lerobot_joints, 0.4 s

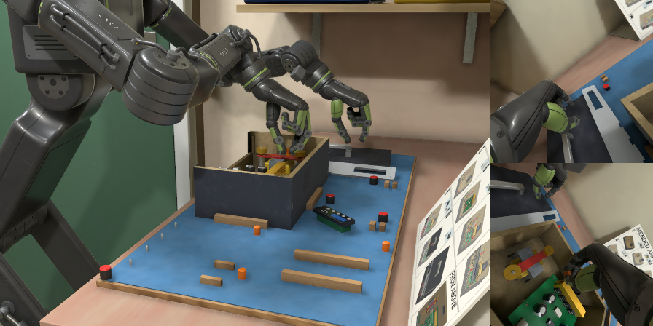R joints 59 28 -79 117 24 -94 66, 448 -61 112, 5 -17 -98, 98 18 2, 3, tips 14 38 124, 25 57 126, 6 55 125, -10 42 59, -21 40 54. L joints 40 31 -48 95 21 -62 38, 584 140 88, 18 -3 -98, -97 17 -18, 8, tips 15 -31 124, 16 -64 125, 6 -44 74, -10 -40 66, -21 -39 60. Torso joints 444. Base. Camera 532 -1081 390, -16 94 -29, 99 16 -1
{"right_j1.pos": 58.5, "right_j2.pos": 27.9, "right_j3.pos": -78.9, "right_j4.pos": 116.6, "right_j5.pos": 24.0, "right_j6.pos": -93.8, "right_j7.pos": 66.3, "right_grip.pos": 3, "right_thumb_x.pos": 14.5, "right_thumb_y.pos": 37.9, "right_thumb_z.pos": 124.0, "right_index_x.pos": 24.6, "right_index_y.pos": 56.8, "right_index_z.pos": 125.7, "right_middle_x.pos": 5.9, "right_middle_y.pos": 54.9, "right_middle_z.pos": 124.9, "right_ring_x.pos": -10.3, "right_ring_y.pos": 41.6, "right_ring_z.pos": 58.9, "right_little_x.pos": -21.3, "right_little_y.pos": 40.4, "right_little_z.pos": 53.6, "left_j1.pos": 40.2, "left_j2.pos": 30.9, "left_j3.pos": -48.2, "left_j4.pos": 95.3, "left_j5.pos": 21.4, "left_j6.pos": -62.4, "left_j7.pos": 38.5, "left_grip.pos": 8, "left_thumb_x.pos": 15.0, "left_thumb_y.pos": -30.7, "left_thumb_z.pos": 123.9, "left_index_x.pos": 15.5, "left_index_y.pos": -63.5, "left_index_z.pos": 125.2, "left_middle_x.pos": 6.5, "left_middle_y.pos": -43.7, "left_middle_z.pos": 73.9, "left_ring_x.pos": -9.9, "left_ring_y.pos": -39.8, "left_ring_z.pos": 66.4, "left_little_x.pos": -21.1, "left_little_y.pos": -39.0, "left_little_z.pos": 59.6, "t1.pos": 444.2, "forward.pos": 0.0, "left.pos": 0.0, "turn_left.pos": 0.0}

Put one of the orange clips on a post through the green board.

{"right_j1.pos": 55.0, "right_j2.pos": 26.8, "right_j3.pos": -81.0, "right_j4.pos": 114.5, "right_j5.pos": 19.6, "right_j6.pos": -93.3, "right_j7.pos": 69.2, "right_grip.pos": 0, "right_thumb_x.pos": 15.8, "right_thumb_y.pos": 43.8, "right_thumb_z.pos": 122.2, "right_index_x.pos": 23.4, "right_index_y.pos": 52.7, "right_index_z.pos": 124.6, "right_middle_x.pos": 5.8, "right_middle_y.pos": 53.3, "right_middle_z.pos": 124.4, "right_ring_x.pos": -10.1, "right_ring_y.pos": 41.5, "right_ring_z.pos": 59.1, "right_little_x.pos": -21.3, "right_little_y.pos": 40.4, "right_little_z.pos": 54.6, "left_j1.pos": 40.2, "left_j2.pos": 30.9, "left_j3.pos": -48.2, "left_j4.pos": 95.3, "left_j5.pos": 21.4, "left_j6.pos": -62.3, "left_j7.pos": 38.5, "left_grip.pos": 8, "left_thumb_x.pos": 15.0, "left_thumb_y.pos": -30.5, "left_thumb_z.pos": 123.9, "left_index_x.pos": 15.4, "left_index_y.pos": -62.7, "left_index_z.pos": 125.1, "left_middle_x.pos": 6.4, "left_middle_y.pos": -43.9, "left_middle_z.pos": 73.8, "left_ring_x.pos": -9.9, "left_ring_y.pos": -39.9, "left_ring_z.pos": 66.4, "left_little_x.pos": -20.8, "left_little_y.pos": -38.9, "left_little_z.pos": 59.6, "t1.pos": 444.2, "forward.pos": -0.1, "left.pos": 0.0, "turn_left.pos": 0.0}
